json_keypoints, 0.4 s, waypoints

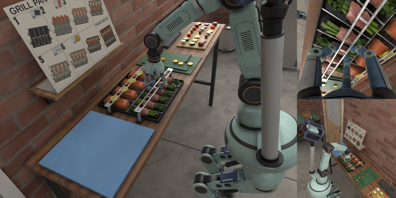R 401 -1 70, 10 -1 -100, 99 -9 10, 28, tips 0 -30 147, 15 10 148, -15 10 149. Base. Camera 47 810 692, 34 -71 -62, -93 -36 -10
{"arm": {"points": [388.9, 0.2, 189.4, 376.9, 1.2, 67.6, 424.3, -3.3, 72.3], "thumb": [0.0, -29.9, 147.3], "index": [15.2, 9.8, 148.5], "middle": [-14.9, 9.5, 148.6]}, "base": [0.0, 0.0, 0.000]}

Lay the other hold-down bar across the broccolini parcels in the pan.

{"arm": {"points": [388.3, 1.4, 187.9, 383.7, 1.7, 66.8, 416.1, -1.3, 70.0], "thumb": [0.0, -21.1, 144.4], "index": [14.7, 4.9, 147.3], "middle": [-14.1, 3.6, 147.2]}, "base": [0.0, 0.1, 0.000]}
